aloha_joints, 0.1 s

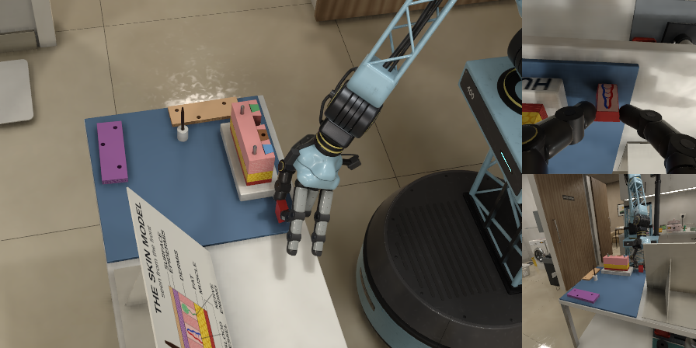R joints -6 22 12 125 -37 13 -41, 663 155 878, 39 5 -92, -3 100 4, 23, tips 0 -26 176, 30 120 161, 0 20 178, -30 124 158. Torso joints 407. Camera 1026 1064 2237, -19 -58 -79, -97 22 7
[-0.103, 0.389, 0.202, 2.177, -0.640, 0.227, -0.722, 0.15, 0.000, -0.026, 0.176, 0.030, 0.120, 0.161, 0.000, 0.020, 0.178, -0.030, 0.124, 0.158, 0.407]

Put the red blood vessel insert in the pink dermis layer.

[-0.087, 0.380, 0.220, 2.175, -0.629, 0.239, -0.735, 0.04, 0.000, -0.017, 0.173, 0.030, 0.113, 0.166, 0.000, 0.007, 0.173, -0.030, 0.118, 0.163, 0.407]
